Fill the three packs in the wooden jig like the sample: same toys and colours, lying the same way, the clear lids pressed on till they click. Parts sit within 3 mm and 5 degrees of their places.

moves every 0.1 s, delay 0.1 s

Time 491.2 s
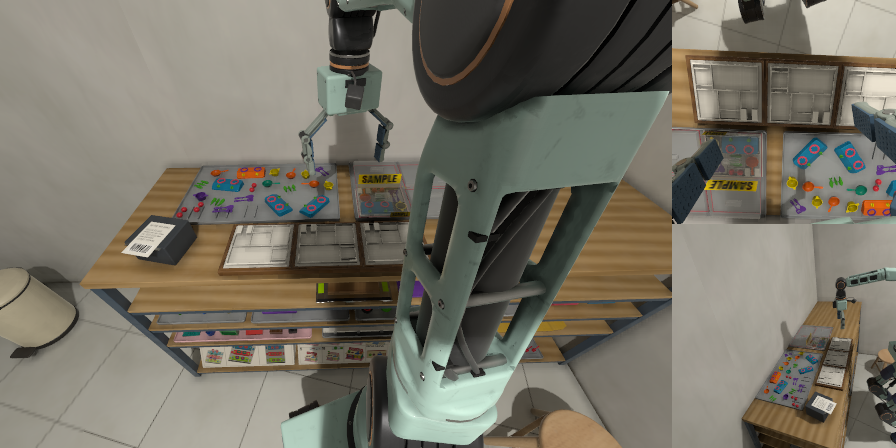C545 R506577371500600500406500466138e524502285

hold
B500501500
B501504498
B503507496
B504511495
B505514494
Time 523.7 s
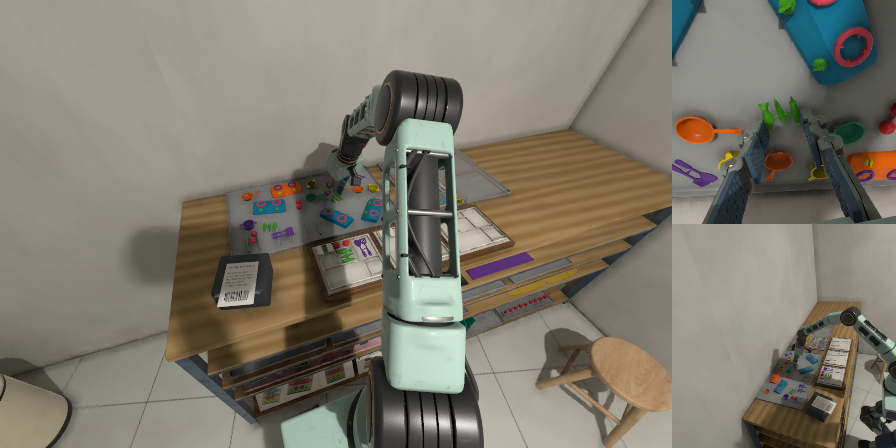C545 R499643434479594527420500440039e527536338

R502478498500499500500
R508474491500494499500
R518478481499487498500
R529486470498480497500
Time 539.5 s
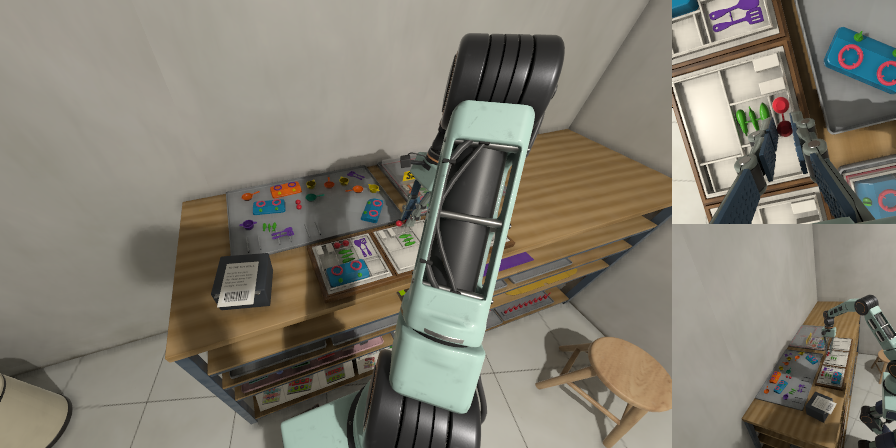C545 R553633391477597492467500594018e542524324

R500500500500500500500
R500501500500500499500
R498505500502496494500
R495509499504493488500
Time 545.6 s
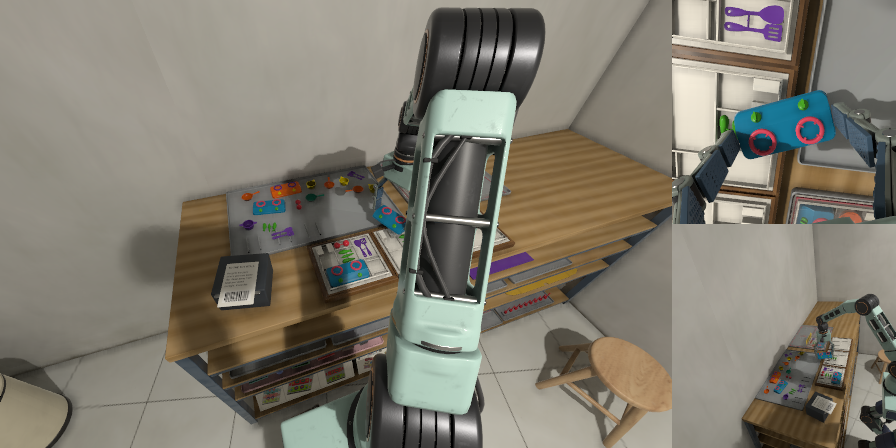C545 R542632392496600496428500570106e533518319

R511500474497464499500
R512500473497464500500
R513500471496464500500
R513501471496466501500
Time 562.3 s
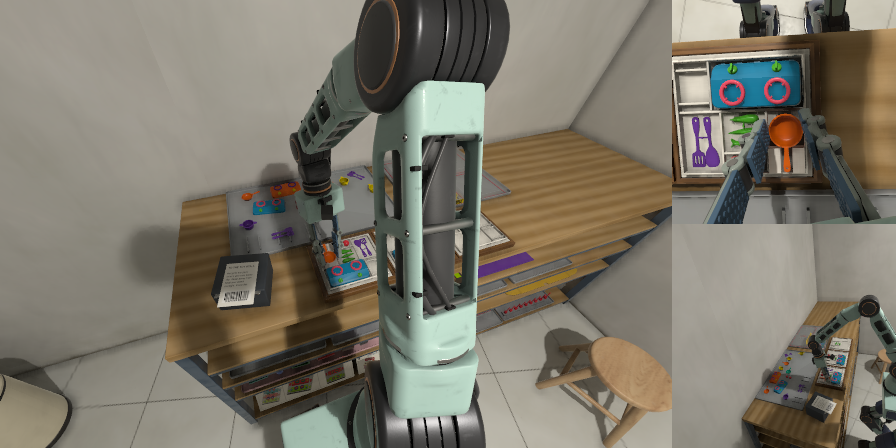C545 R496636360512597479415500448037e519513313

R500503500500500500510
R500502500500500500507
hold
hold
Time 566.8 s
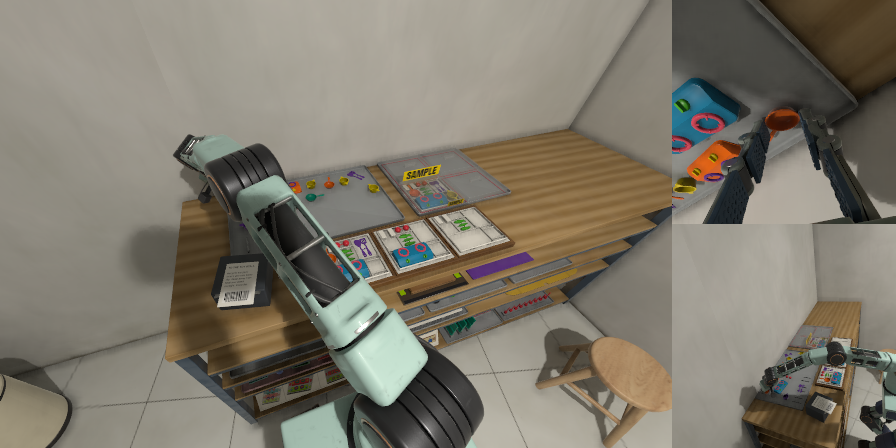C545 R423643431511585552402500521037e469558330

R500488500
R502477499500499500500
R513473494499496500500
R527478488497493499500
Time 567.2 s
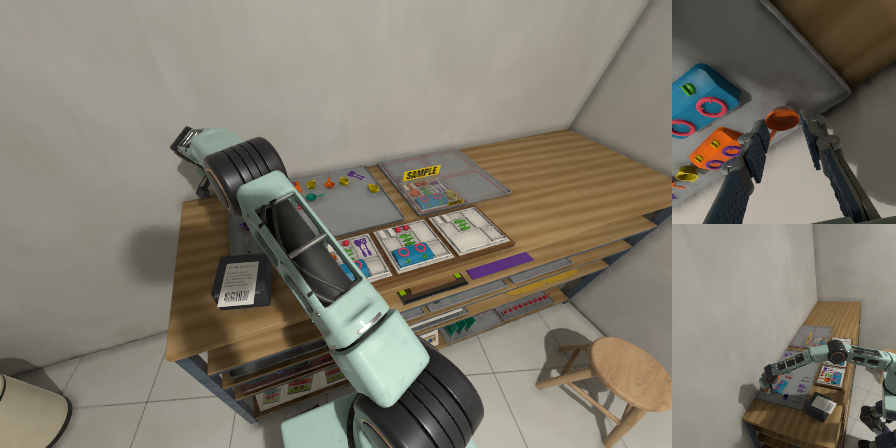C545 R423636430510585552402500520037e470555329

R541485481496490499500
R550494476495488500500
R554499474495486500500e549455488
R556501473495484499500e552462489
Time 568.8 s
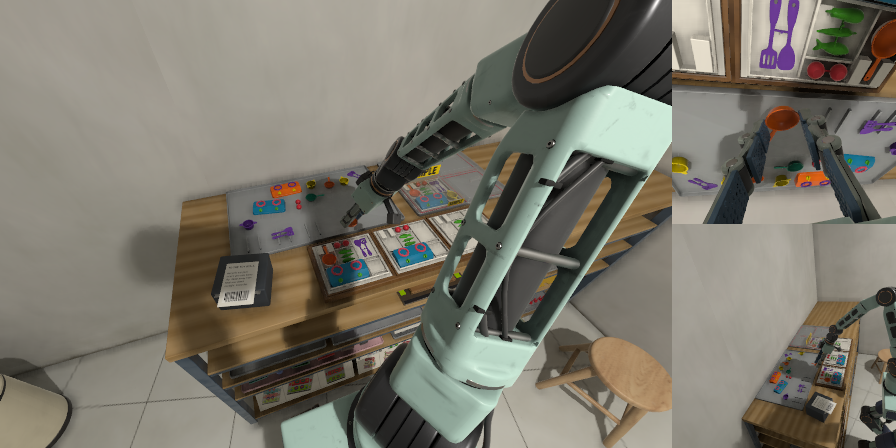C545 R515631387466588533429499429037e548511301

R552501476502486502500
R549502477502487502500
R537504482501490502500
R523505490501495501500
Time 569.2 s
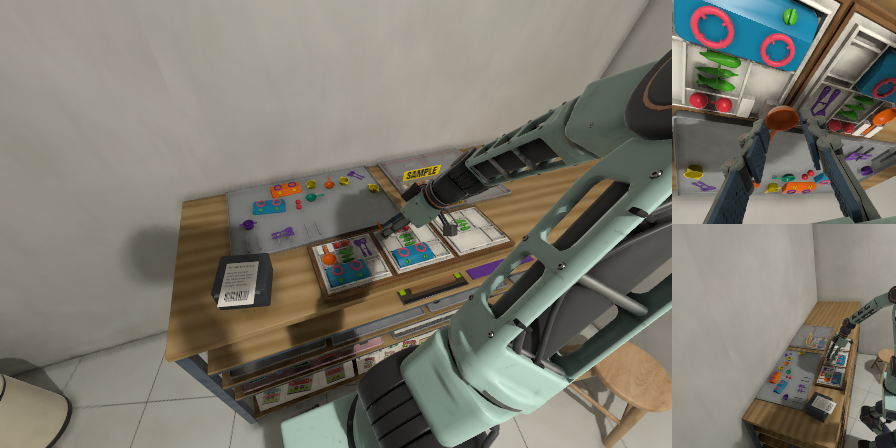C545 R538632376455585528447500415037e568515290

R511504495
R504501498500499500500
hold
hold
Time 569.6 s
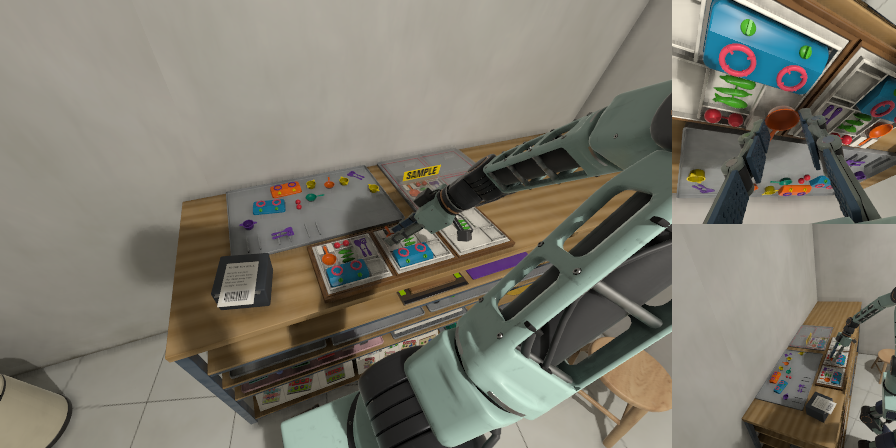C545 R542632375454585527449500414037e570516289

R500505502
R500510503
R500510502
R501507500
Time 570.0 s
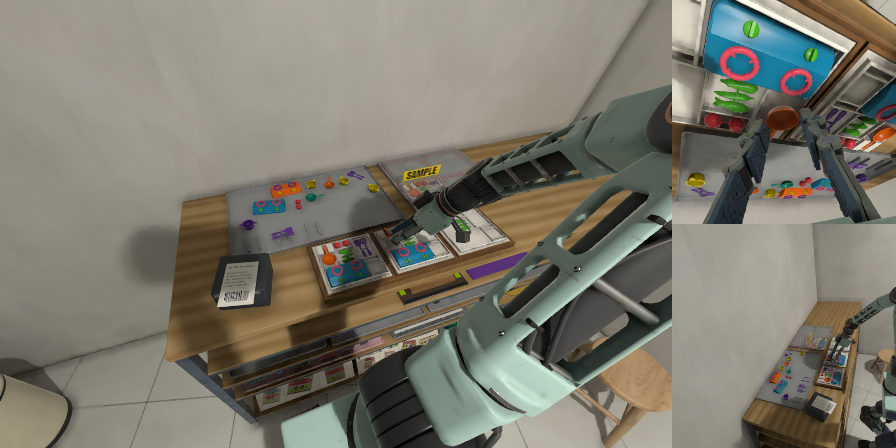C545 R541635376454585527449500414037e571518290

R501504500500500499500
R500503500500499499510
R499501500500500500506
R500500500
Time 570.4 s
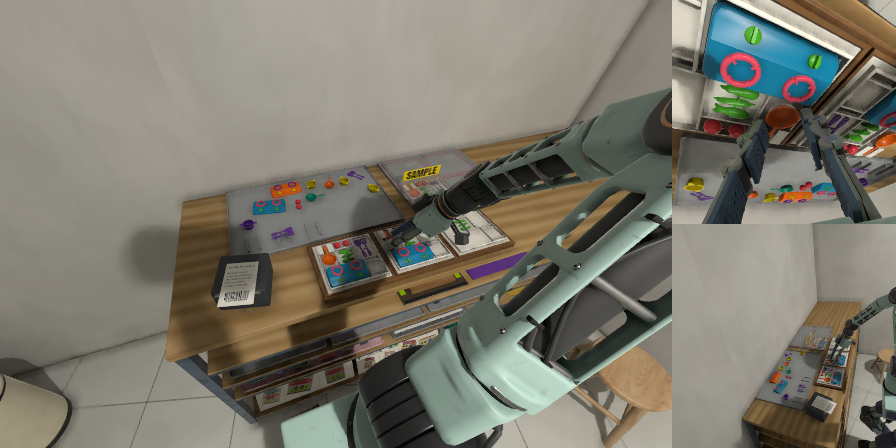C545 R542637376455585527449500414043e572519291

R500500500500500500500
hold
hold
R500490500
R497480502500500500487
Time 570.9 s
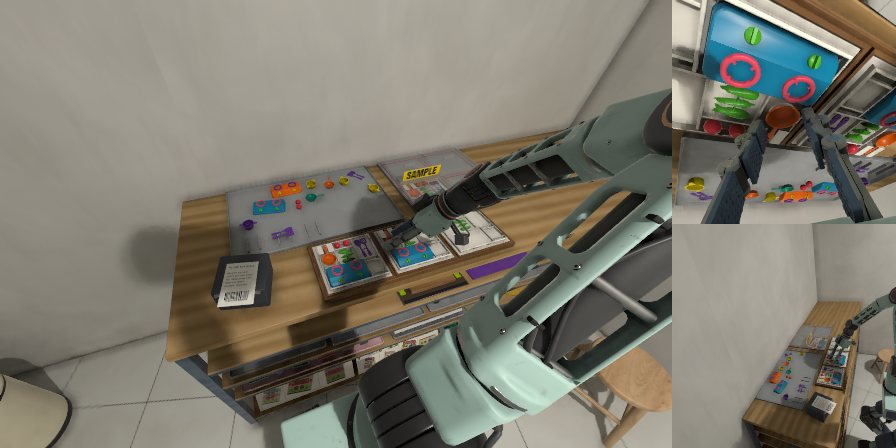C545 R542636376454585527449500414043e572519291

R483485511498502498500
R466496521496504497500
R454501528495505495500
R449500531494506494500
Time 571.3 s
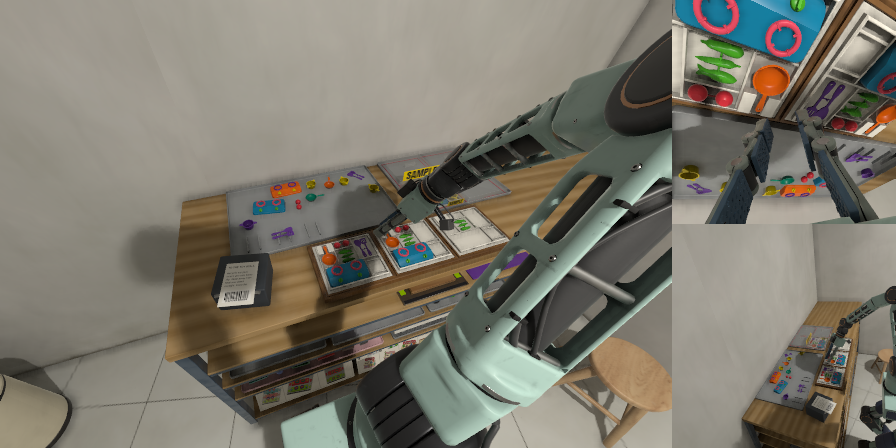C545 R531632382458587525446498416030e565515294

R445499534493508493500
R445499533493509493500
R443499533494509492500
R446500532494509492500
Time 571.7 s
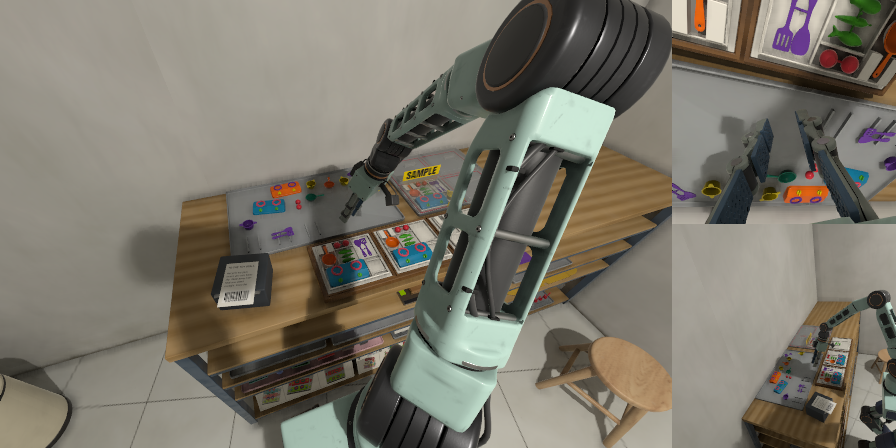C545 R508631396471594519436496423030e546515310

R445499533495509492500
R444500534495509492500
R446502532496508493500
R450506530497507494500
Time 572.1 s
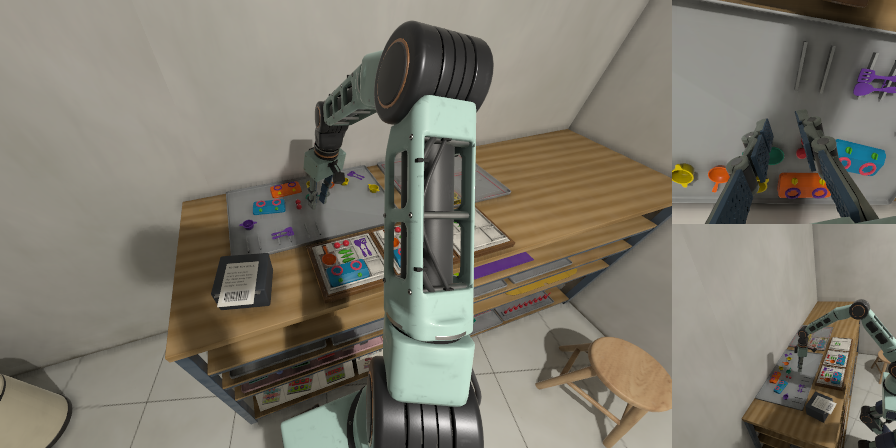C545 R483631411485598513426497433030e526523326

R464509521498505495500
R478511512499503497500
R491507505
R498503502
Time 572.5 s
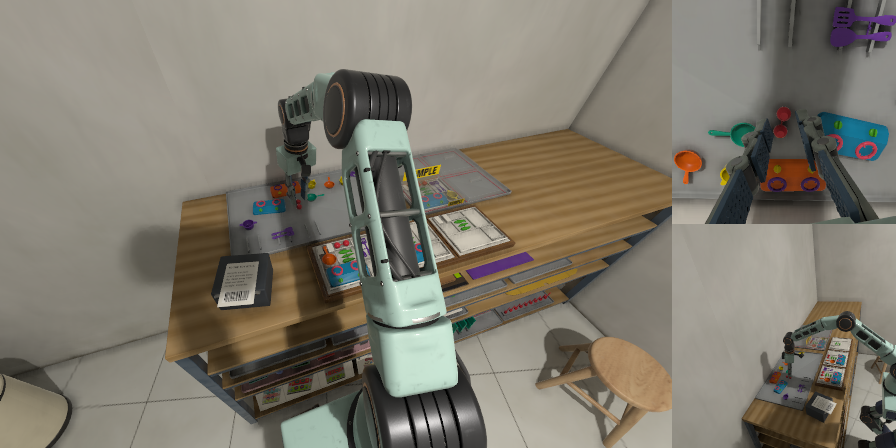C545 R470635418492599510421500438030e511535336

hold
hold
R499508501
R499515501
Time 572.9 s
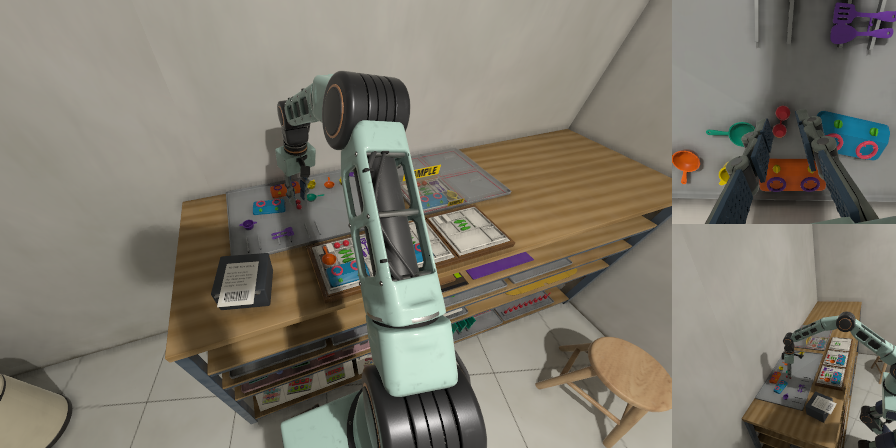C545 R469636419492599511421500438030e510536337

R499516501
R500511500
R500507500
R500505500
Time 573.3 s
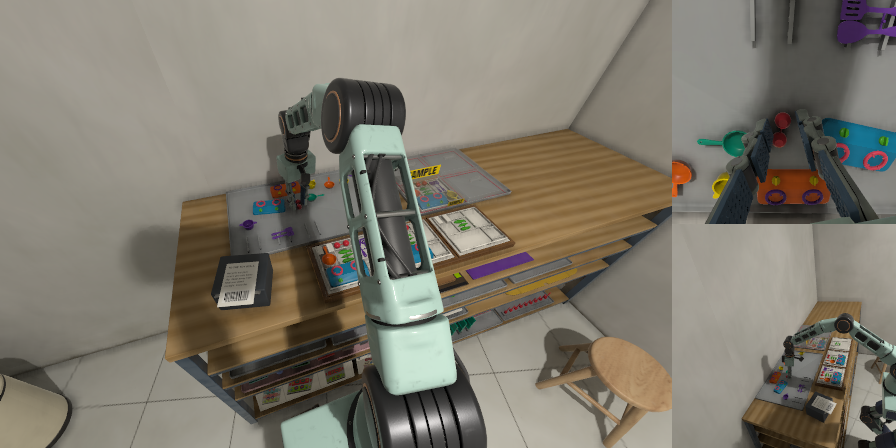C545 R469642419491599511421500438030e510538338

hold
hold
R500500500500501500484
hold
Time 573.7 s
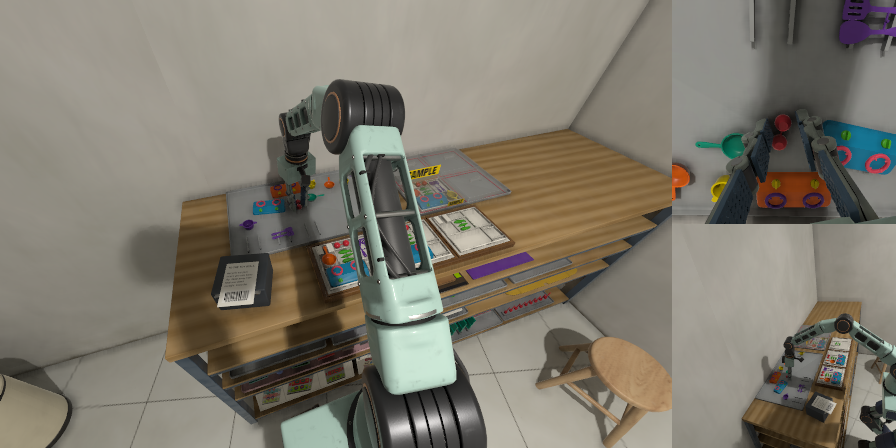C545 R469643419492599511421500438030e510539339

hold
hold
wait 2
R500500500500500500494
hold
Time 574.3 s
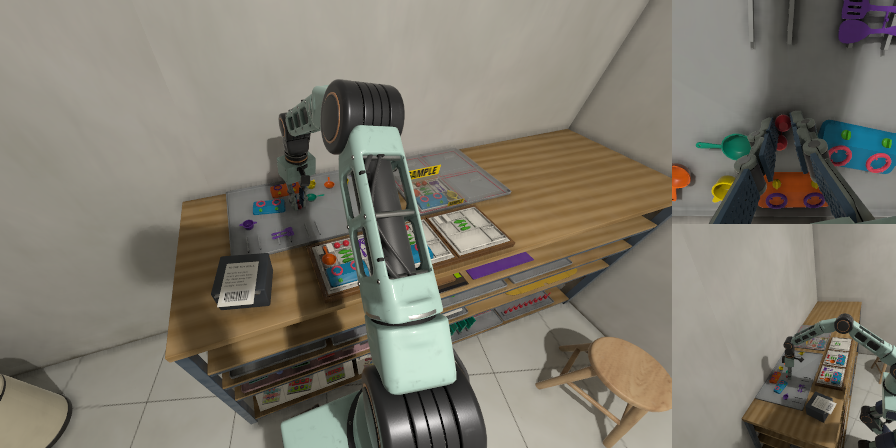C545 R469643419492599511421500439018e510539339

hold
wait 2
R500488500
R502477499
R515473498500504500500
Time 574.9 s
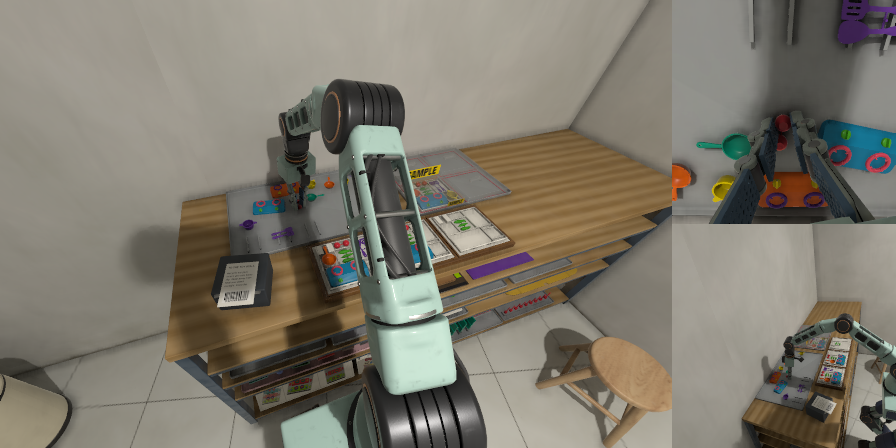C545 R469640419492599511421500439018e510536337

R531478496499510500500
R548486494499515500500
R558494493498518500500
R562499492498520500500
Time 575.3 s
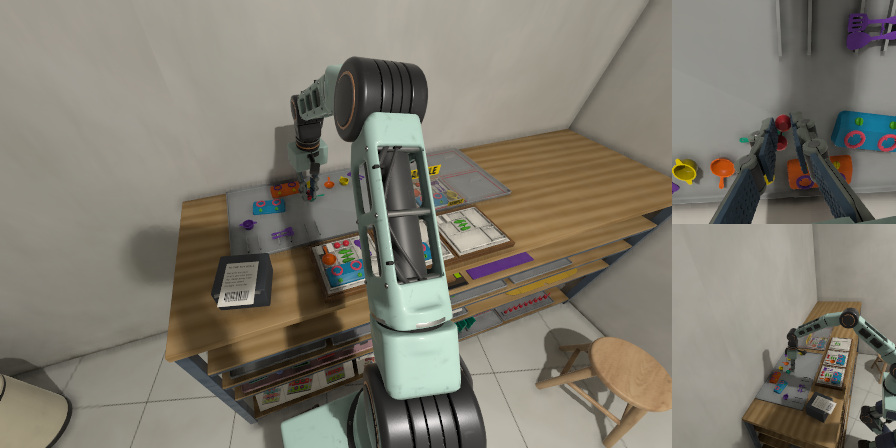C545 R482632418493599512413500450018e515530333

R563500492498521499500
R563500492499523499500
R562500492499523499500
R564500492499524499500e520494493
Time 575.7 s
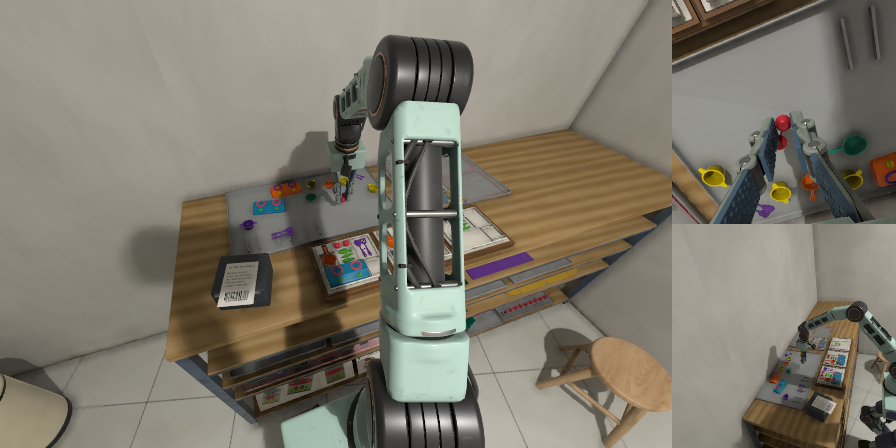C545 R509631414497599511402499480018e524525328

R564500492499524499500e519496495
R564500492500525499500
R561500492500524499500
R561500492500523499500
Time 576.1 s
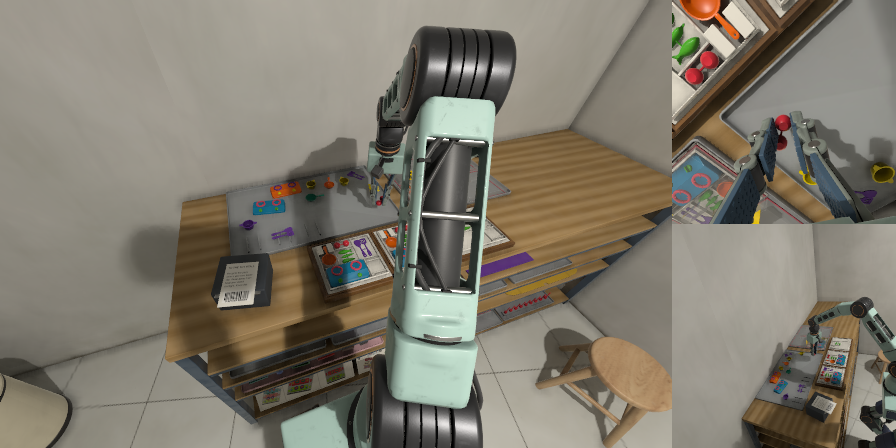C545 R541632410502599511402500522018e533522325

R564500492501523499500
R562500492501522499500
R562500492501521499500
R560500493501518499500
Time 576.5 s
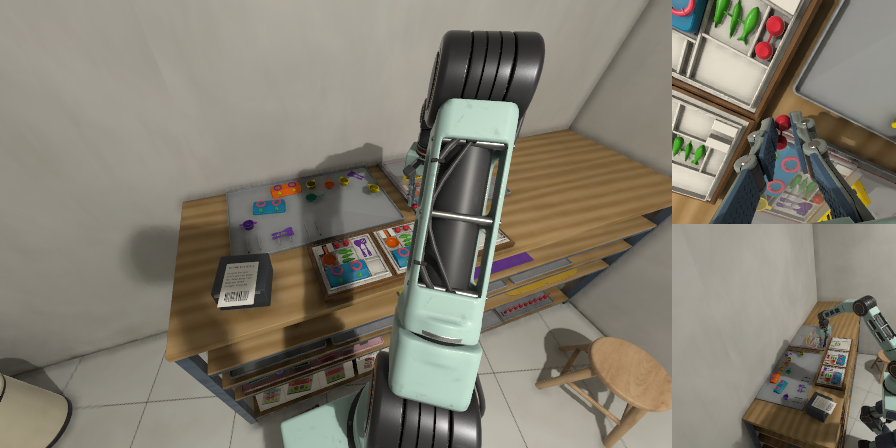C545 R565632408506599510414500551018e539523325

R557501492501516499500
R543503494501512499500
R526504497501507499500
R512502499501503499500
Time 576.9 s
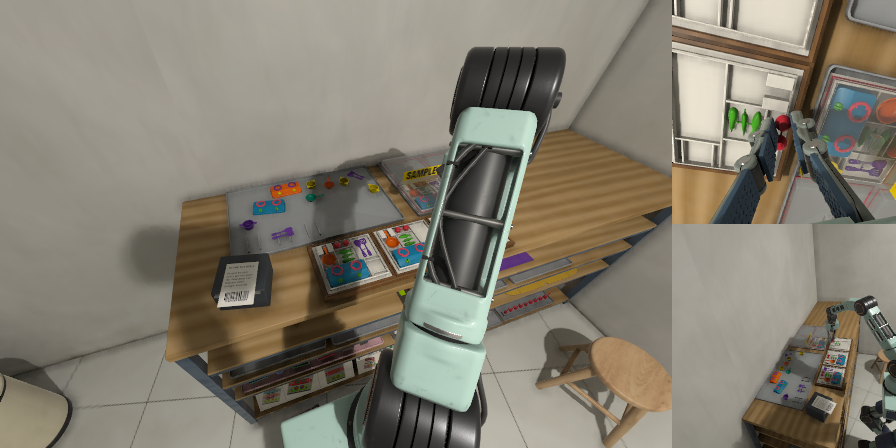C545 R589632405509599509428500570018e547527326

R504500500
R500500500
hold
R500501500499500501500
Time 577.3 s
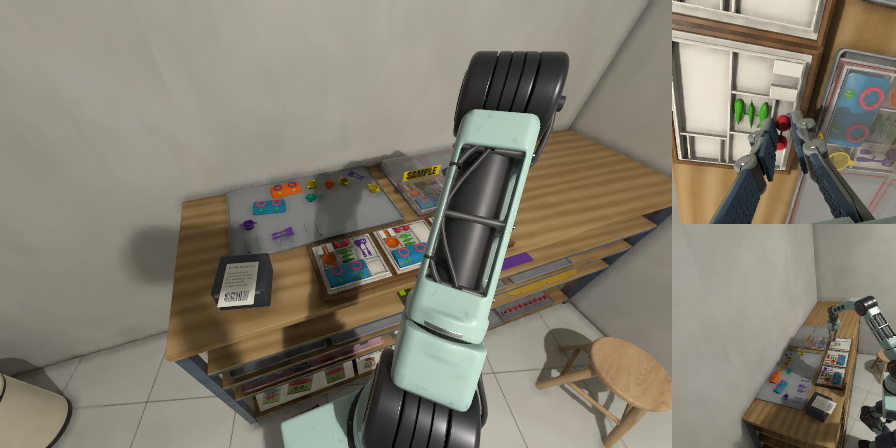C545 R592633404510599510430500572018e548528326

R500506500497500507500
R501511501496500512500
R501511501498500509500
R500508500
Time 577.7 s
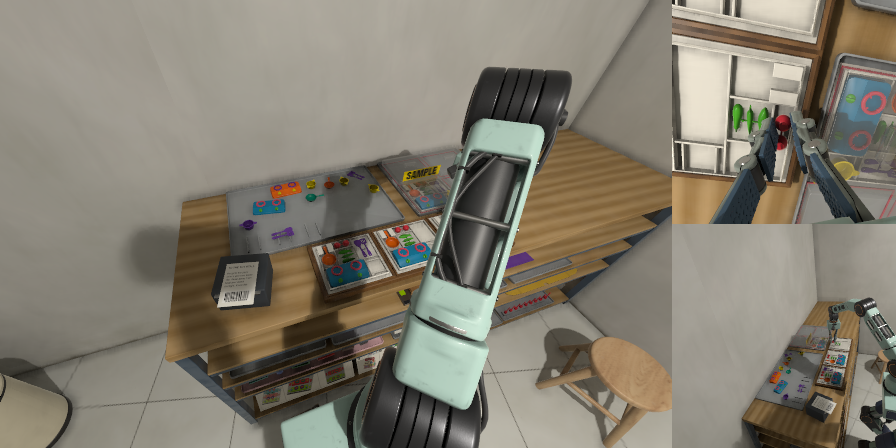C545 R592637404498600505431495572018e554534329

R499505500
R500503500500500500510
R500501500500500500505
hold
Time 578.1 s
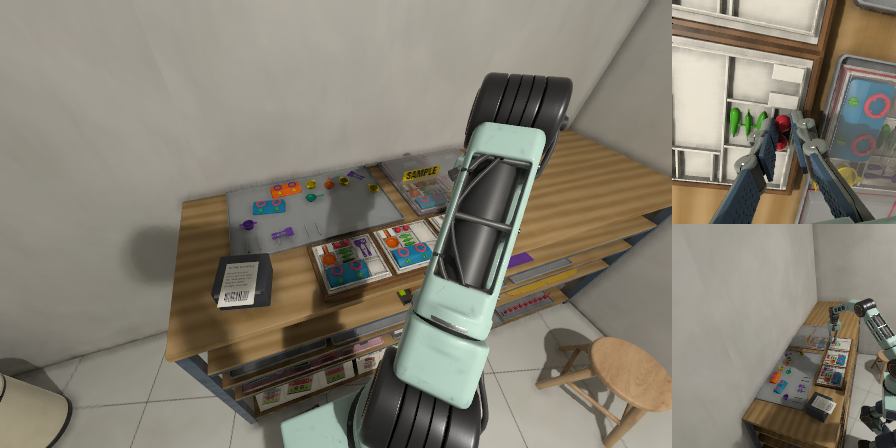C545 R592638405497600506431494572020e554534330

R500500500
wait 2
R500492500
R498484502500500500540
R485485511500500499540
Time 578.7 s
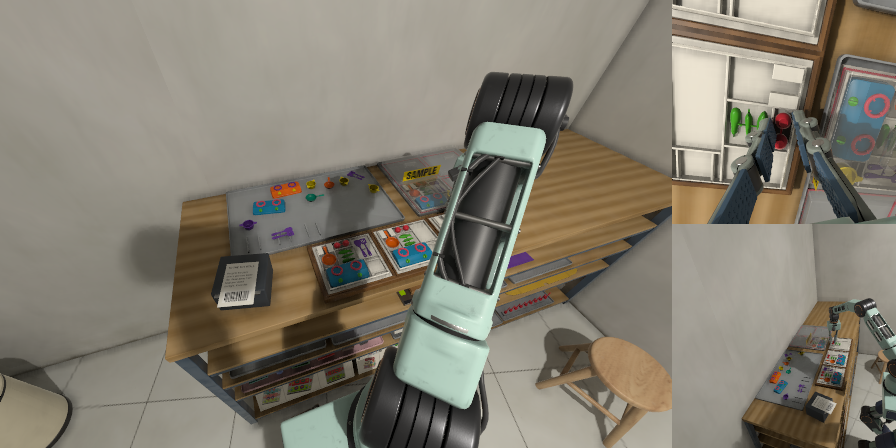C545 R592636405498600506431494572023e554533329

R469491521500501499540
R456496529500501498533
R450499534501501496500
R447500535501501496500
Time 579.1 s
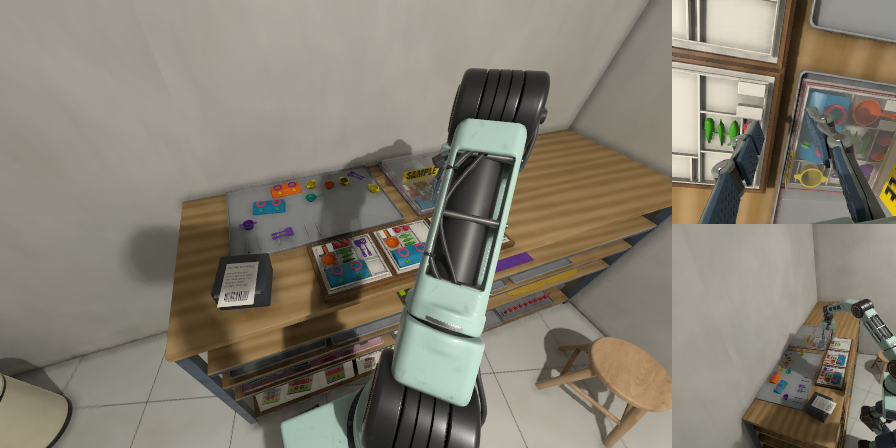C545 R577632415500600506431496573065e544534334

R447500536501501496500
R446500537502501496500
R446501536502501497500
R447502535502501497500
